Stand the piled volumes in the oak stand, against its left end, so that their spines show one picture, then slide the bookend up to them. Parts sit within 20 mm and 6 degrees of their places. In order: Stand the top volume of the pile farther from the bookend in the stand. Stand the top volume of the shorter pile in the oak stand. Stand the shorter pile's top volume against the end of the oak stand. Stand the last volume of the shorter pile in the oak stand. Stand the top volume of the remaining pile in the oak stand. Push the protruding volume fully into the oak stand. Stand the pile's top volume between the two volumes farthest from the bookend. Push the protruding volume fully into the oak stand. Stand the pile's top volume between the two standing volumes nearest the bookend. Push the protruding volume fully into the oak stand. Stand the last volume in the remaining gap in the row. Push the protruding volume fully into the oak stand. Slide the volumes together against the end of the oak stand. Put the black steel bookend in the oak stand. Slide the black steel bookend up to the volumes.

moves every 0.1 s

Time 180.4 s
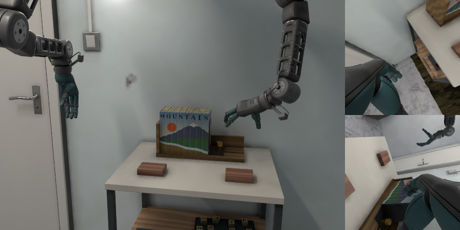C513 R561580553498576565401490509096t515488623i524606624m506607625r490540566e600461553 L399566553499583445491445417096t515512623i521394624m504394625r487393622e386494473

hold
hold
hold
hold
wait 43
done
